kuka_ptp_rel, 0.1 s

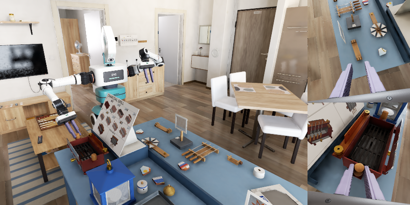R joints 78 91 -93 96 -78 34 -20, 521 -491 120, 64 20 -74, 30 -95 1, 27. L joints 115 46 -77 111 -85 97 58, 471 174 381, 45 -7 -89, -15 -99 0, 34. Torso joints 390. Base. Camera 1774 -787 780, -75 57 -34, 61 79 -1

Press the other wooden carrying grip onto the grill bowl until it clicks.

R: GRIP(0.4)
